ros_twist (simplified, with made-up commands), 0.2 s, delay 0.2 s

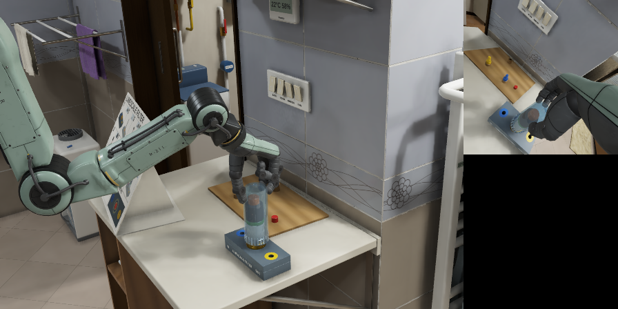R 566 -94 186, 1 0 -100, 98 18 1, 48, tips 21 21 149, 31 88 150, 8 89 149, -13 52 67. Base. Camera 6 -1056 753, 43 81 -39, 87 -49 -7

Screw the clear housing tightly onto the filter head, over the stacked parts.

twist: {linear: {x: 0.000, y: 0.006, z: 0.026}, angular: {x: 0.00, y: 0.00, z: 0.00}}
gripper: {position: 0.034}
thumb: {thumb_x: 0.000, thumb_y: 0.000, thumb_z: 0.000}
index: {index_x: 0.000, index_y: 0.000, index_z: 0.000}
middle: {middle_x: 0.000, middle_y: 0.000, middle_z: 0.000}
ring: {ring_x: 0.000, ring_y: 0.000, ring_z: 0.000}
cmd_vel: {linear: {x: 0.000, y: 0.000}, angular: {z: 0.00}}
